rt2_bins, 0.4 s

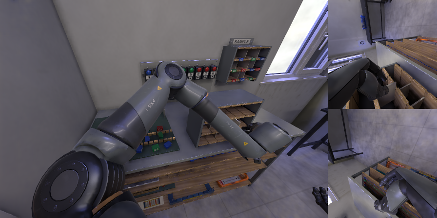R 676 -269 76, 86 49 12, 24 -19 -95, 40, tips 17 19 123, 26 75 125, 6 75 125, -15 75 121. L 668 54 165, 46 69 -56, -78 61 11, 13, tips 17 -32 123, 25 -61 125, 6 -61 124, -13 -41 66. Base. Head 44 33. Camera 115 61 549, 61 58 -54, 69 -72 0

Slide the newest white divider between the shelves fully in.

0 128 128 128 128 128 128 151 128 128 128 128 128 128 128 128 128 128 128 128 129 138 118 206 102 117 222 128 128 128 128 128 128 128 128 128 128 128 128 128 128 128 128 128
